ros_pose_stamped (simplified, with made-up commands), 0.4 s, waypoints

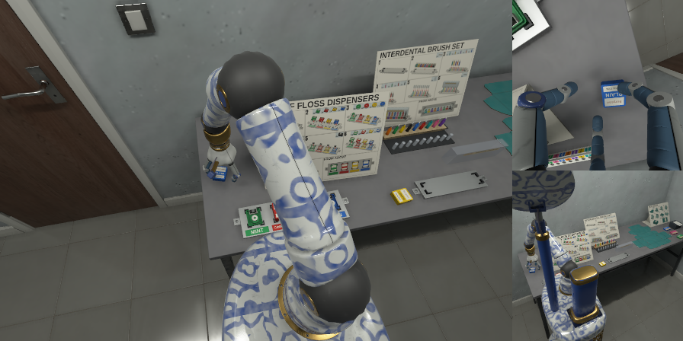R 503 160 60, 0 -1 -100, 81 59 -1, 67, tips 0 -42 146, 36 21 147, -36 21 147. Base. Head -10 57. Camera 10 139 798, 54 -10 -83, -17 -98 0
pose: {position: {x: 0.5029, y: 0.1604, z: 0.0603}, orientation: {x: 0.455, y: 0.890, z: -0.004, w: 0.002}}
gripper: {position: 0.0675}
thumb: {thumb_x: 0.0000, thumb_y: -0.0420, thumb_z: 0.1465}
index: {index_x: 0.0360, index_y: 0.0212, index_z: 0.1466}
middle: {middle_x: -0.0359, middle_y: 0.0209, middle_z: 0.1465}
base: {forward: 0.0000, left: 0.0000, turn_left: 0.000}
head: {pan: -0.174, tilt: 0.988}

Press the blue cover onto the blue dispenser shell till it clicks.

pose: {position: {x: 0.5334, y: 0.1831, z: 0.0549}, orientation: {x: 0.411, y: 0.912, z: 0.001, w: 0.001}}
gripper: {position: 0.0679}
thumb: {thumb_x: 0.0000, thumb_y: -0.0421, thumb_z: 0.1464}
index: {index_x: 0.0360, index_y: 0.0213, index_z: 0.1465}
middle: {middle_x: -0.0362, middle_y: 0.0213, middle_z: 0.1463}
base: {forward: -0.0002, left: 0.0002, turn_left: 0.000}
